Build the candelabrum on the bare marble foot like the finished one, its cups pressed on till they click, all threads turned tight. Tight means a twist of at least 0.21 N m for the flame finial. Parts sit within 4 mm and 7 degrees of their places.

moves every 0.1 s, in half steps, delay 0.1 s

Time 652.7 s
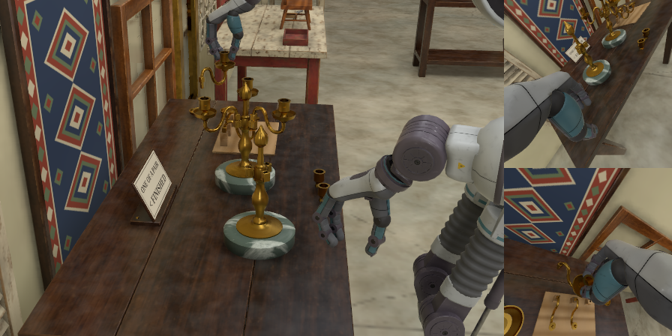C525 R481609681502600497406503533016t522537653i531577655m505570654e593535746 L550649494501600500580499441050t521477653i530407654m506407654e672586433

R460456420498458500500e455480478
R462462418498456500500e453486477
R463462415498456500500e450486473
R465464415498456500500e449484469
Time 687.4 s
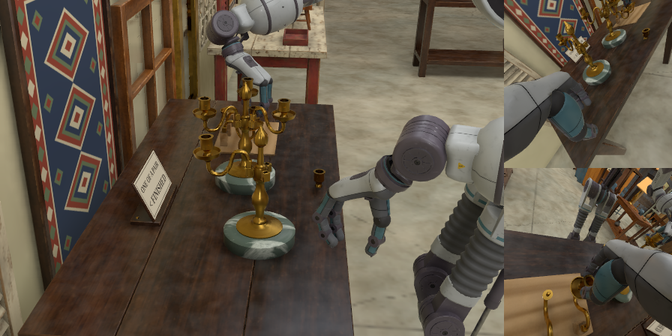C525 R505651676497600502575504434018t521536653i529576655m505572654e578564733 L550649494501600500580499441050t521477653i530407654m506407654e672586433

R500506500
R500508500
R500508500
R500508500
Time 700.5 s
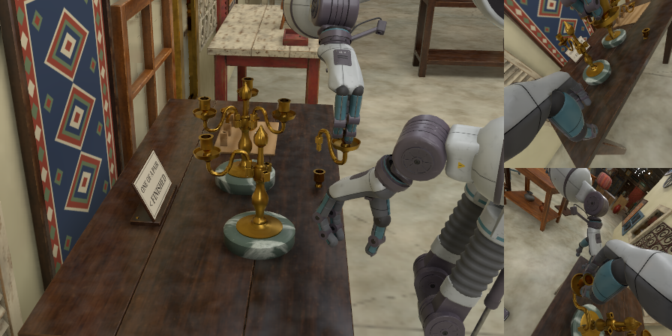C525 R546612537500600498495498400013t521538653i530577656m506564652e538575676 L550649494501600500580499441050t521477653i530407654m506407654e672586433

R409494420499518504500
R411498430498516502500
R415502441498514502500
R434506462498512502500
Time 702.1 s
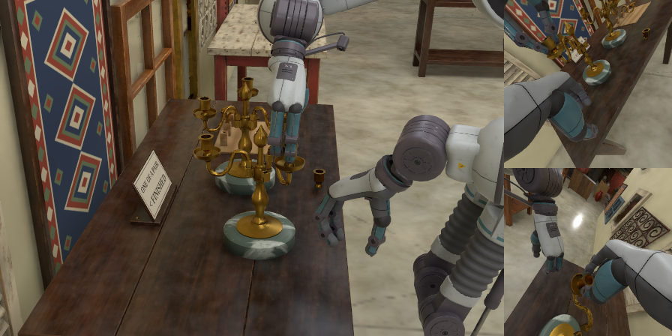C525 R518614519497600497476497403013t521537653i531576655m506564651e532575657 L550649494501600500580499441050t521477653i530407654m506407654e672586433

R497510515
hold
R500500500
hold
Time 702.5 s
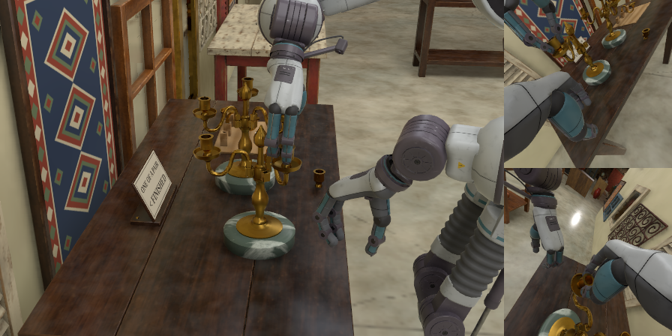C525 R517616522496600498474497403013t521537653i531576655m506564651e533576661 L550649494501600500580499441050t521477653i530407654m506407654e672586433

hold
hold
R500500500500498502500
R500502500502496502500e496490499
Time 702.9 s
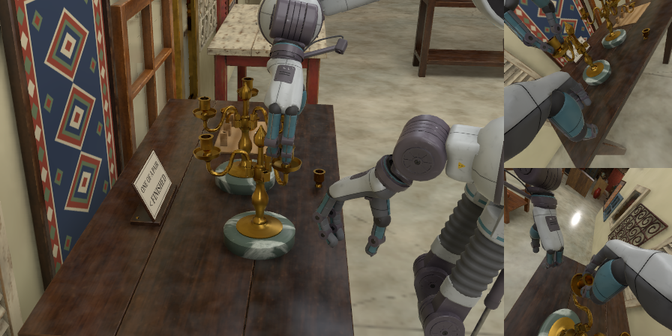C525 R517616521496600498474497403013t521537653i531576655m506564651e533576660 L550649494501600500580499441050t521477653i530407654m506407654e672586433

R500506498502494502500e496492499
R500508498e500496498
R500512500e502504500
R500510502
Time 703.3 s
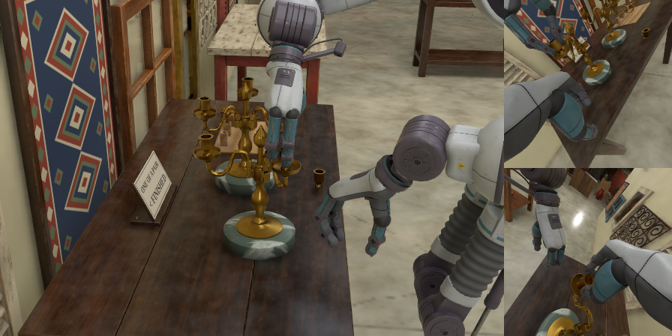C525 R517618521495600499477498403013t521537653i531576655m506564651e533575660 L550649494501600500580499441050t521477653i530407654m506407654e672586433

R500512502
R502512500
R500510500
R500512500
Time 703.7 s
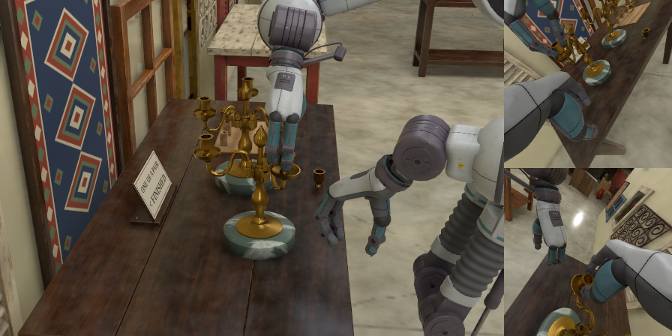C525 R517620521495600499477498403012t521538653i531577656m506564651e533576660 L550649494501600500580499441050t521477653i530407654m506407654e672586433

R498512500t507524492
R500514500
R500494500
hold
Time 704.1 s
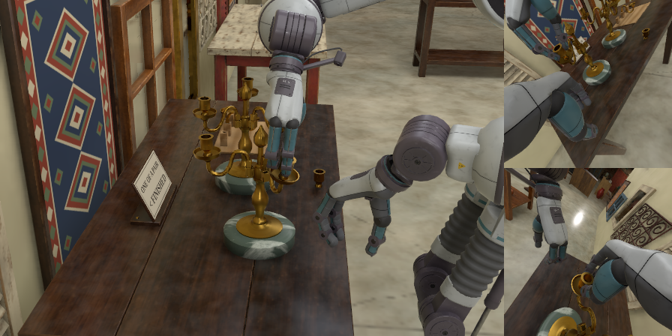C525 R517622521495600500477499403012t522539652i531578656m506564651e534577660 L550649494501600500580499441050t521477653i530407654m506407654e672586433

hold
hold
hold
hold
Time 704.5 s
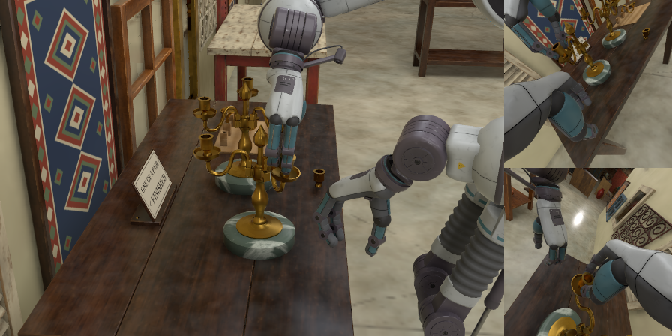C525 R517621521495600499477498403012t522539652i531578656m506564651e533577660 L550649494501600500580499441050t521477653i530407654m506407654e672586433

R498492502
R500484502
R500480500
R502482500
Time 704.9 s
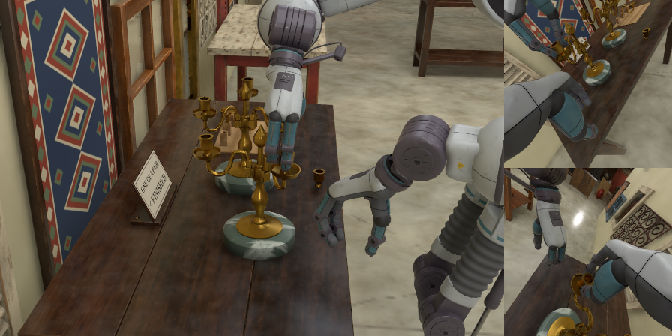C525 R517619521495600499477498403012t522538653i531578656m506564651e533576660 L550649494501600500580499441050t521477653i530407654m506407654e672586433

R500488500
hold
hold
R500498500
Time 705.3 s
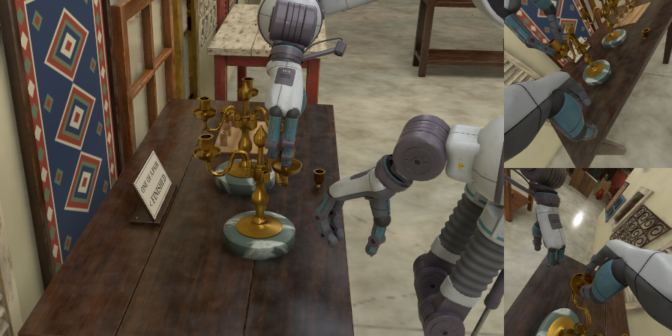C525 R517617521495600499477498403012t523538653i531578656m506564651e533575660 L550649494501600500580499441050t521477653i530407654m506407654e672586433

R500498500500498500500
R498496502496492499500
R497494507492484500500
hold
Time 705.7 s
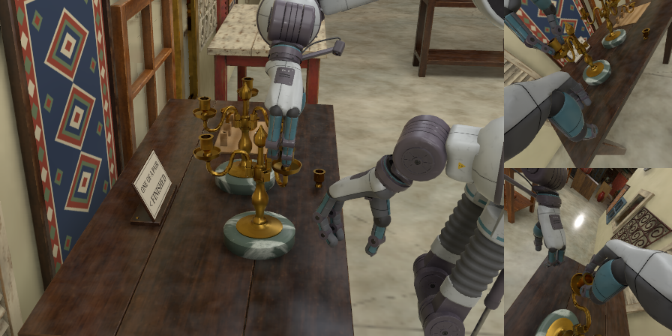C525 R517617521496600497480496402012t523538653i531578656m506564651e533575661 L550649494501600500580499441050t521477653i530407654m506407654e672586433

R501496504496494499500
hold
hold
hold
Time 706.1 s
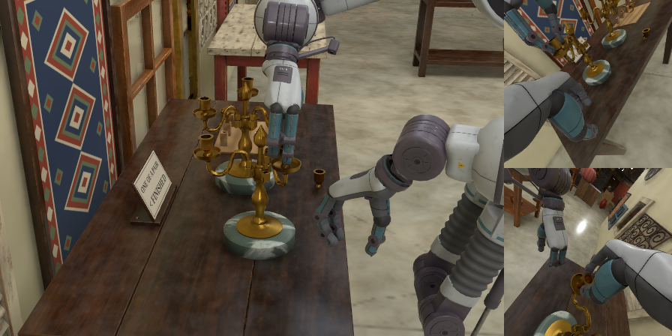C525 R516616522496600494485494401012t523538653i531578656m506564651e534576663 L550649494501600500580499441050t521477653i530407654m506407654e672586433

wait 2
R500500498t506523493i498474490
R501502496
R502506498
R502508500
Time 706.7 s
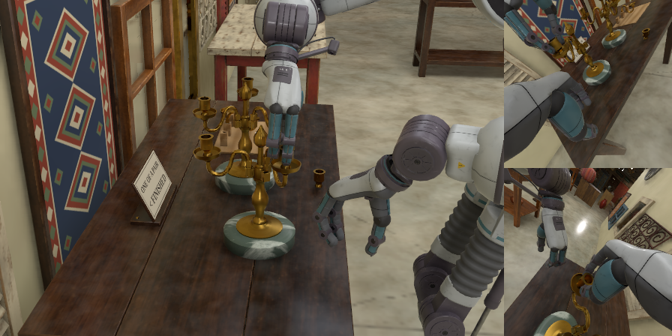C525 R516617522496600494485494401013t524537653i531578656m506564651e534576663 L550649494501600500580499441050t521477653i530407654m506407654e672586433

R500510500
R500510500
R500512500
R500512500
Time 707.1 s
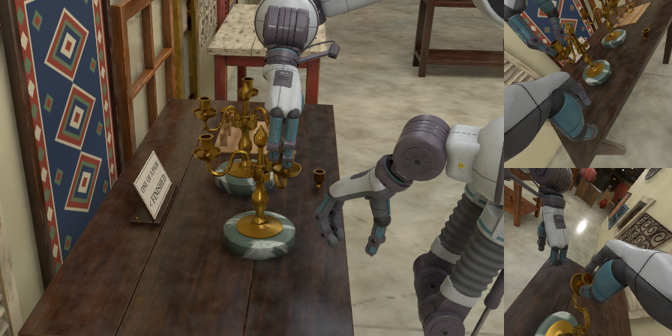C525 R517618522496600494485494401013t525537653i530578656m506564651e534577662 L550649494501600500580499441050t521477653i530407654m506407654e672586433

R500512500
R500512500t503523493
R500496500500500500500
hold
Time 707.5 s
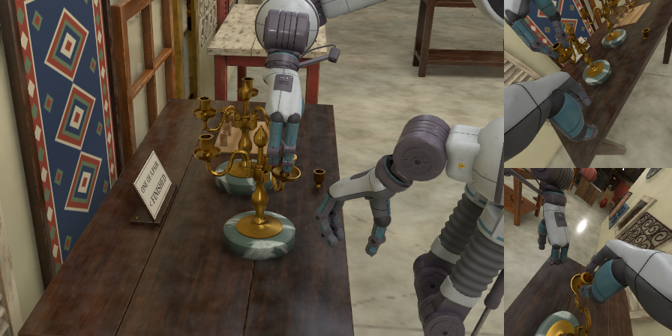C525 R517621521496600495485494401012t525538653i530578656m506564651e534578662 L550649494501600500580499441050t521477653i530407654m506407654e672586433

R498492500
hold
hold
hold
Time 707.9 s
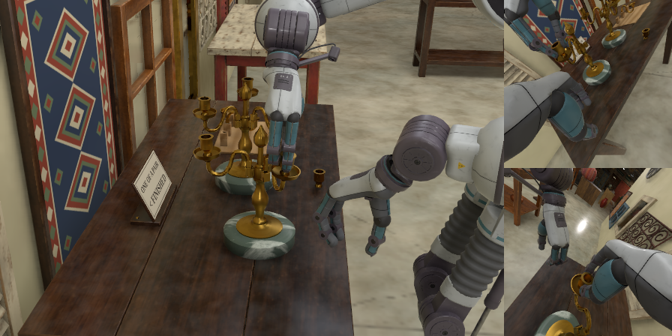C525 R517620522496600495484494401012t524538653i530578656m506564651e534578662 L550649494501600500580499441050t521477653i530407654m506407654e672586433

R500492502
R500486502t502523493
R500480500
R500480498
hold
